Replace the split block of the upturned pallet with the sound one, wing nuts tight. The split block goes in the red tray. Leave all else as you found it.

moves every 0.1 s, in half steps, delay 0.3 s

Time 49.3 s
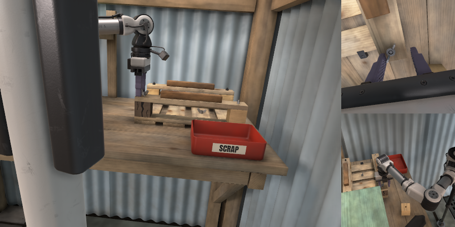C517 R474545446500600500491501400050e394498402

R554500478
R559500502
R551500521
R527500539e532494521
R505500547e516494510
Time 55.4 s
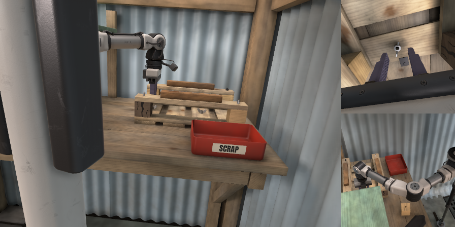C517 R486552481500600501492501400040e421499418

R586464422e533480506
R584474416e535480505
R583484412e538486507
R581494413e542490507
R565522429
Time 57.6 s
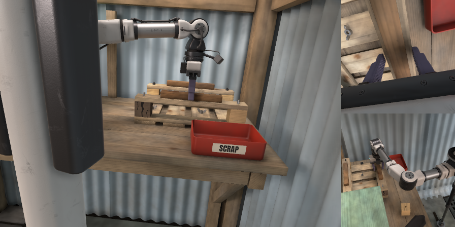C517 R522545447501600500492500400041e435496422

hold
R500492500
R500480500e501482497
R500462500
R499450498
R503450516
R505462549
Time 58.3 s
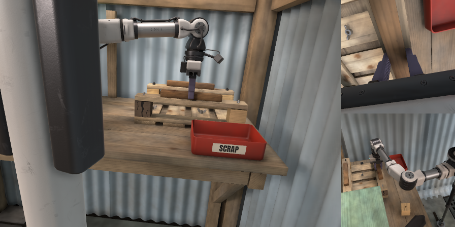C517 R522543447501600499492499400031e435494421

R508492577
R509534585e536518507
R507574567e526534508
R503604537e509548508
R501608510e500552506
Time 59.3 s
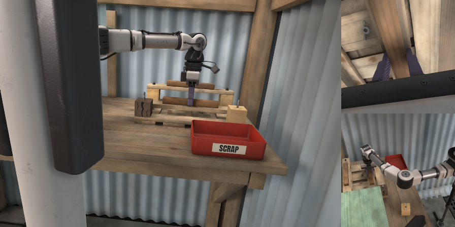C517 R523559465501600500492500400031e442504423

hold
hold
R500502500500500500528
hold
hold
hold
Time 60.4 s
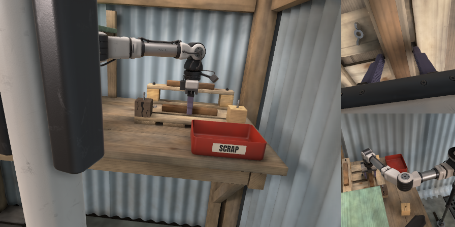C517 R523564464501600500492500400059e442505423

R496414499501504502500e503450497
R484406495503516503525
R464418486508534506500
R446446482511550509500
R436470479514560512500e439470486
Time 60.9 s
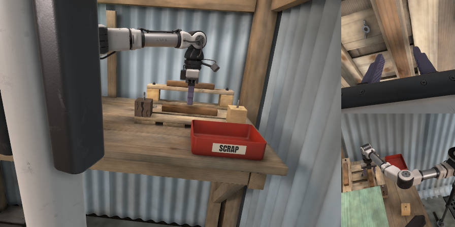C517 R522548464500600501488501401059e442497423

R434486479514564512500e431476482
R434490477514564512500
R434490479514564512500
R436490479516564512500
R436490479516564512500e422486466
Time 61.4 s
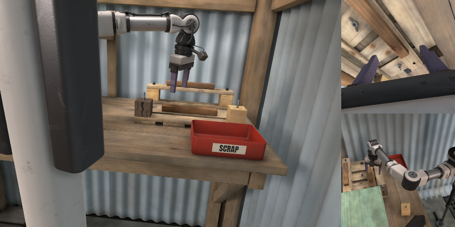C517 R507540459494599514441508419084e426490419

R436490477515562514500e423484462
R436490477515562514500e421492458
R438490478514564512500e417498451
R439500480514562512500e416506447
R442514483514560512500e422518447
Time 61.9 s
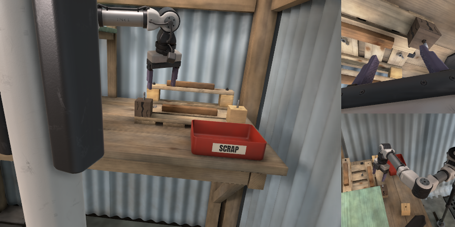C517 R491538452496595531407507464084e407488410

R457546491511546509500e438530459
R477580505506526504500
R494596513501510502500
R501590516
R502568514
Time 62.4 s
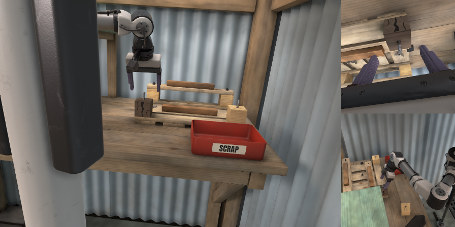C517 R479545449504591541400501507084e391493399

R502548514
R502530512
hold
hold
R500500500
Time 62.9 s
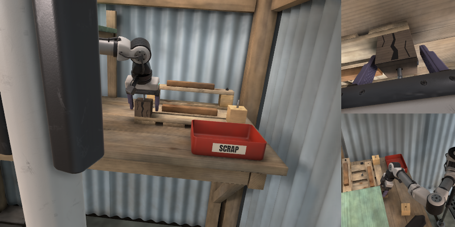C517 R480562453504591541400500508084e391502401

hold
R500500500500500500460
R500500500500500500460
R500500500500500500460
hold
R500500500500500500460
R500500500500500500460
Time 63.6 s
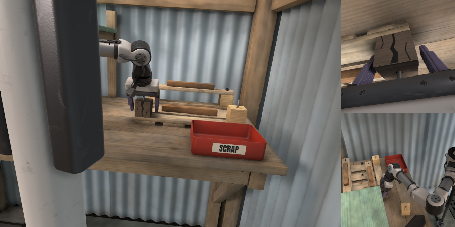C517 R480562453504591541400501508075e392503401

R500496500500500500490
R500482500500500500490
R500460500500500500490
R499436498e498460494
R497416499
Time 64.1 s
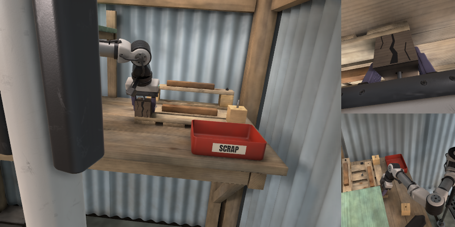C517 R480561453504591541400501508057e392502401

R498406501
R504408499
R526426483500504500500
R552446464500508500500e533462517
R574474449500512500500
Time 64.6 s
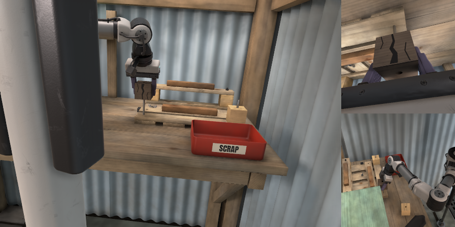C517 R480541453504591541400501508057e392492400

R586494441500514500500
R591508437500514500500
R592508439500514500500e572488540
R591508437500514500500e577486538
R593506436500514500500e581488537
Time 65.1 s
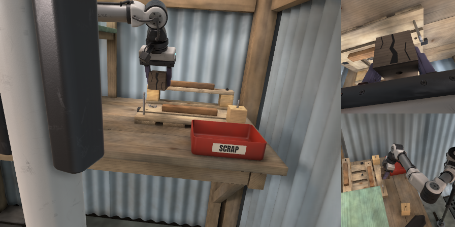C517 R497535441508591540402500517057e403486407

R593506436500514500500e587492535
R591506437500514500500e591490529
R591508437499514498500e594492524
R591508437499514498500e597492519
R591510437500514500500
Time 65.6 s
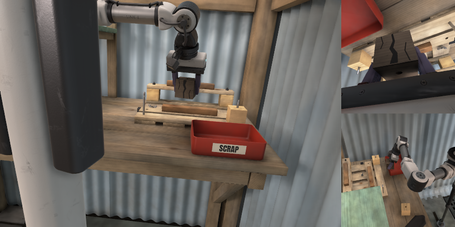C517 R523537424512591539405500530057e424483416

R588518440500512500500
R574538449500510500500
R555558461499508498500
R531560478499506498500
R514548491
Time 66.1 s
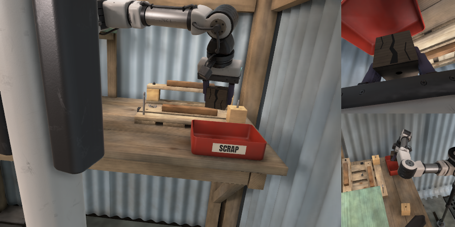C517 R543541411516591538408500539057e449484421

R503526497
Re502498499
hold
hold
hold
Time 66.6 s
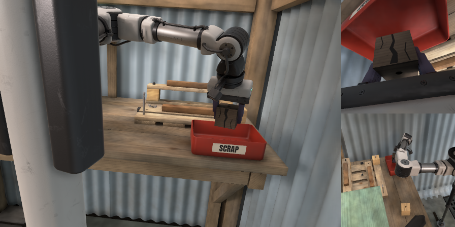C517 R547551408518591537409501541057e454489422

R500524500
R500550500
R500574500
R500574500
R500560500
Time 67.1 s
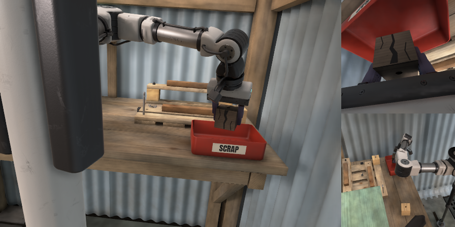C517 R547556408518591537409501541057e454491422

R502538499
R500516500e504500499
Re500498500
hold
R500504500
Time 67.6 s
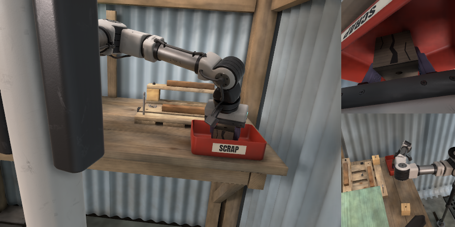C517 R547568409517591537409500541057e456497423

hold
R500500500
hold
hold
hold
R500500500500500500520
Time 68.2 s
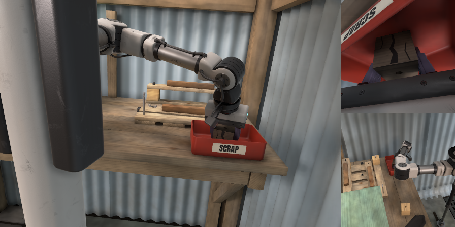C517 R547568408517591537409500541057e456497423

hold
hold
hold
hold
hold
R500494500
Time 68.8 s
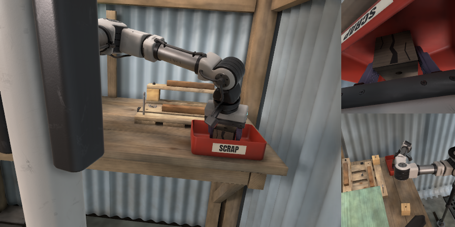C517 R547568408517591537409500541077e456497423

R500478500
R498452501
R498422501
R495402504500500500518
R481398512e467444490
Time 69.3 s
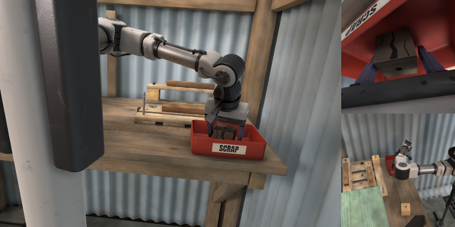C517 R547564408518591537409501541077e455495423

R459412524500498500500
R431446541498498501500
R412478552498496501500
R401500559498496501500e383508483
R401504557499496503500e385506476
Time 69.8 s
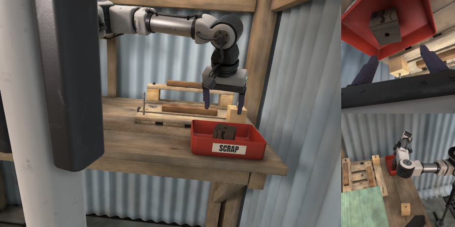C517 R540542413517591537409501541095e444485421

R398506556e387512469
R397506552498498501500e387518461
R396508548498496501500e387520455
R395506545498496501500e397518447
R393506539496496501500e399518440
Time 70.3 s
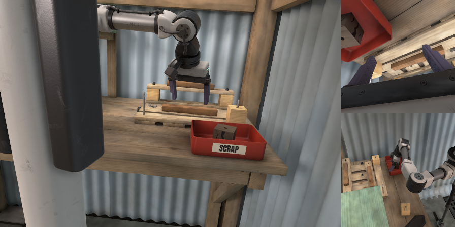C517 R511543427516592536408501538095e415488414

R389508534496496501500e403520433
R387508526499496503500e407520427
R386506518499496503500e411520419
R385506510499496503500e417518413
R385506501498496501500e425516404
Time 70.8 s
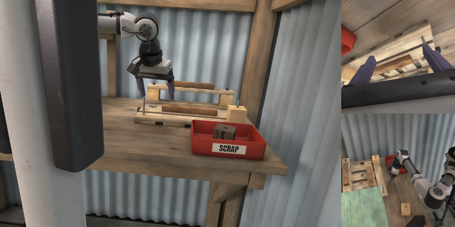C517 R486544435514593534406501535095e389493398

R386506491498496501500
R387506482496496501500
R388506473496496501500
R393506463497496503500
R399506455499496503500e461514378
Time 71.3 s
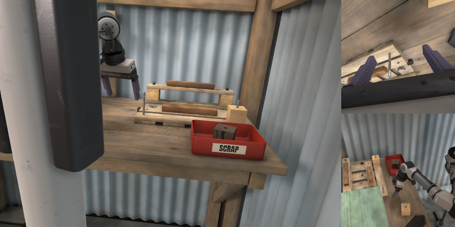C517 R458546434512593533405501532095e370498372

R414504454
R435504462498498501500
R460502475498498501500
R481502487
hold
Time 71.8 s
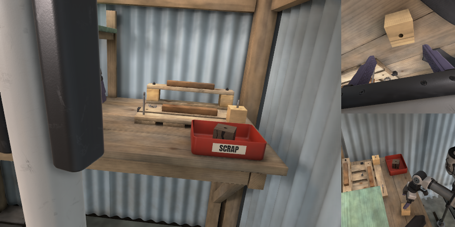C517 R435547423511594533405501530095e362503344

hold
hold
R503524503498500501500
R505552509496500501500
R509582514e502530525
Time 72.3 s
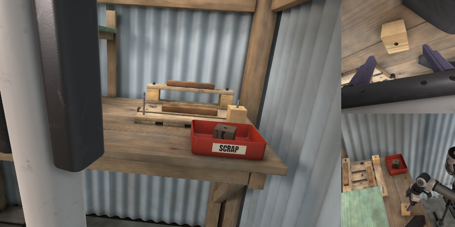C517 R432547422510594532404501529095e361504341

R510594518496498501500
R509582516
R506556513
R504528507
hold
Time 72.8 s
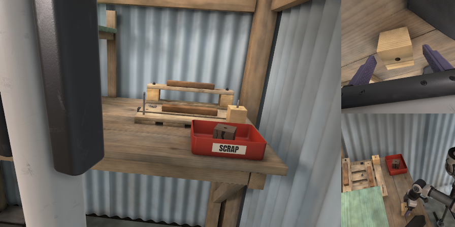C517 R434565425509595529404501528095e362511347

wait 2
R500498500500500500460
R500500500500500500460
R500500500500500500460
R500500500500500500460
R500500500500500500460
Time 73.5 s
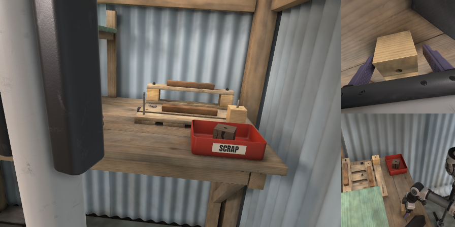C517 R435569426509595529404501528084e362513348

R500500500500500500460
R500500500500500500490
R500500500500500500490
R500500500500500500490
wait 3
R500490500
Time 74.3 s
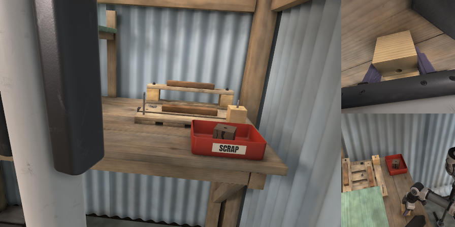C517 R435569426509595529404500528058e362513348

R500472500
R498446501
R498418501
R501400502
R504392507e504438513
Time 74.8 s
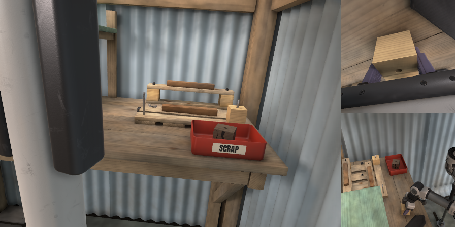C517 R435565426509595529404501528057e362510348

R522404522500496500500e514436542
R548426543500492500500e525440578
R575454551500488500500e538452605
R594472545500486500500e549454612
R603484534500486500500e559458611
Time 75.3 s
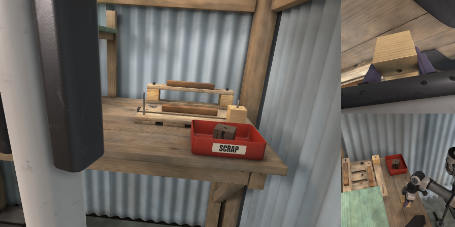C517 R437541429509595530404501527057e365496356

R607490526500486500500e568460606
R607496520500486500500e572466599
R604498517500488500500e575470589
R590500511500490500500e568478573
R568500508502492499500e553488552
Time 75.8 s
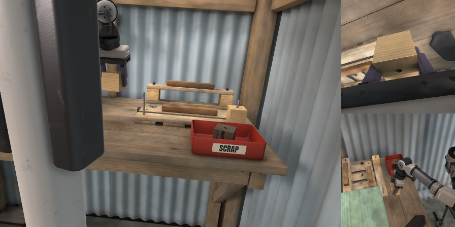C517 R461536439505595530401500515057e380486384

R539500504e530494528
R518500503e512496511
hold
hold
hold
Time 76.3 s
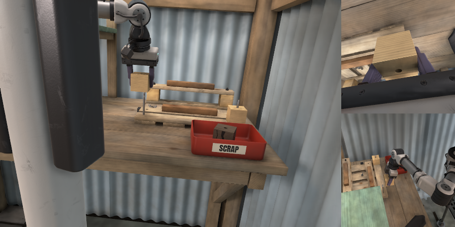C517 R479536442503595530400500508057e391482396

R502498525
R503498547
R504504558
R503510547
R502514527500500500500
R501516510e504506505
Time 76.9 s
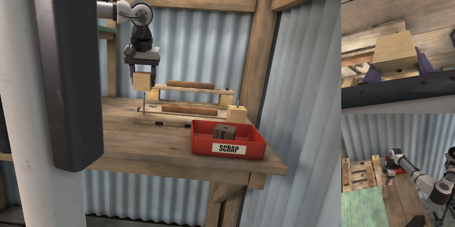C517 R479536448503595530400500508057e393483398

R501518502e498504501
R500520500e498504501
R499532498e496512501
R499546498e497520503
R500562500e498532507
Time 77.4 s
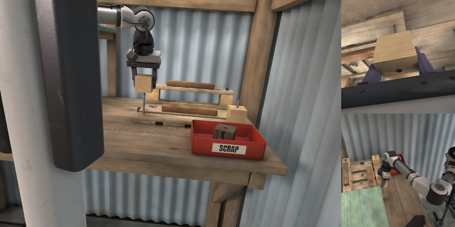C517 R479540453503595530400500508057e394485400

R502572499e496536508
R502568499e498532507
R499558498e499524504
R500542500
R500528500
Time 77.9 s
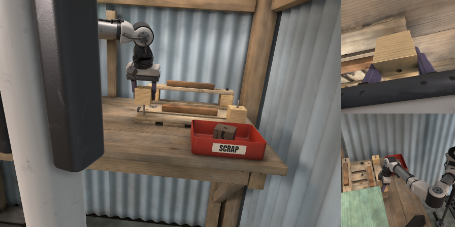C517 R479556453503595530400500508057e394493402

R500514500
hold
hold
R500500500500500500500
hold
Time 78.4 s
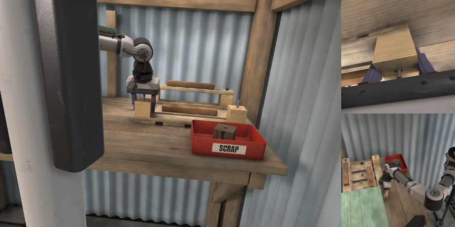C517 R479562453503595531400500508057e394495402

hold
hold
R500500500500500500523
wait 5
R500494500
R499476496
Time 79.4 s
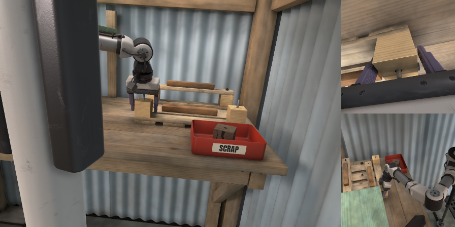C517 R479562453503595531400500508080e394495402

R498452494499498498500
R499422490
R506408492497492499480e506452494
R525412498495476497500e531448511
R542434507492458494500e555456528
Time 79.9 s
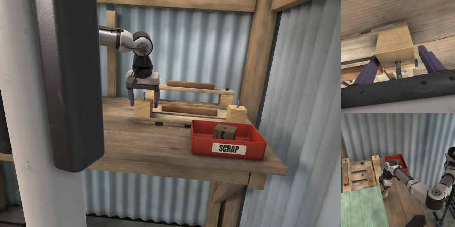C517 R479553452503595530400501507080e393492401

R556462518489444493500
R562482522489438493500
R566490523489436491500
R566492523489436491500e579492537
R566492523489434491500e580492533
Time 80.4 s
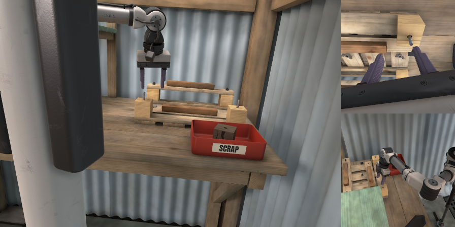C517 R489538454498597524404505471060e406483408

R566494521489434491500e579496529
R566498521489434491500e576504526
R565508519489436491500e573510523
R564518517489436491500e567516520
R561526514489438493500
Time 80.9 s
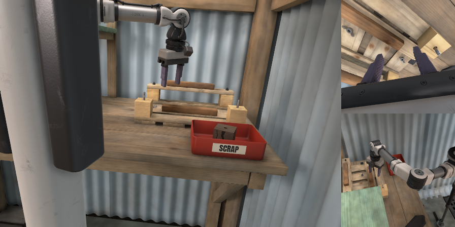C517 R506537460496599512436506424060e426482416

R555530514491442492500
R547528510492450494500
R532522507494464496500
R520512504497478497500
hold
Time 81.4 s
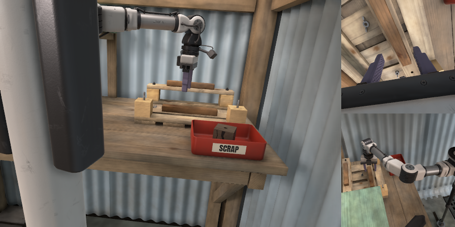C517 R520543464499600501482501402060e441488421

R503500501
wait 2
R500522500e498504501
R500546500e497518503
R500574500500498500500e496534506
R500584500e496540506
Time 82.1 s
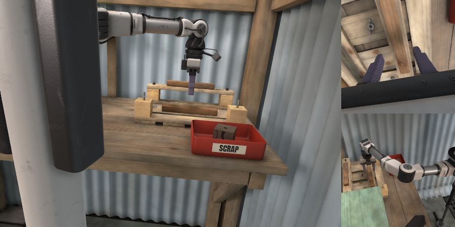C517 R523544464500600500492500400060e443489422

R500574500e499532504
R500552500
R500526500
hold
hold
